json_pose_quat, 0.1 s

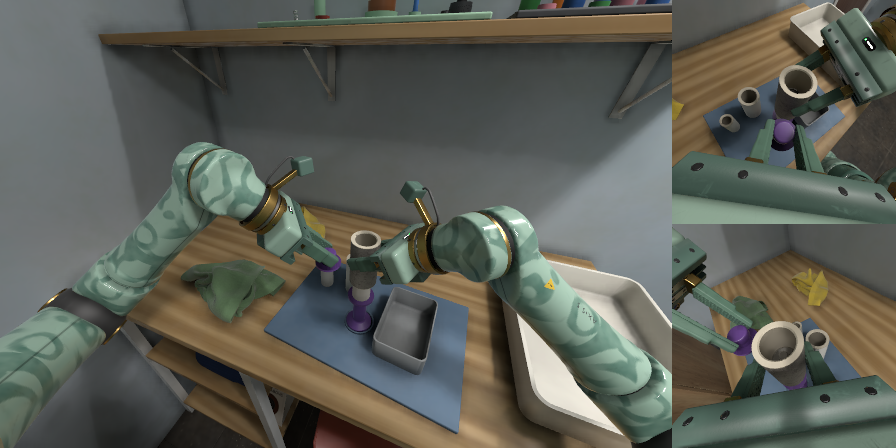R 507 63 207, 39 70 -59, 88 -48 1, 50. L 476 125 227, 36 -56 -75, -85 -53 -1, 27. Base. Camera 164 23 510, 80 22 -56, 26 -96 0
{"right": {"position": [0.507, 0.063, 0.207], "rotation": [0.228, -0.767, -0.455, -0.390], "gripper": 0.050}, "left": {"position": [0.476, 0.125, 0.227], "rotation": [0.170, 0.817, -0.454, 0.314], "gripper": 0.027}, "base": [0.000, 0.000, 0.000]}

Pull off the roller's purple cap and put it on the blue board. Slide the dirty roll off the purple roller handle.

{"right": {"position": [0.507, 0.063, 0.252], "rotation": [0.228, -0.767, -0.455, -0.391], "gripper": 0.040}, "left": {"position": [0.478, 0.132, 0.179], "rotation": [0.165, 0.825, -0.439, 0.316], "gripper": 0.000}}
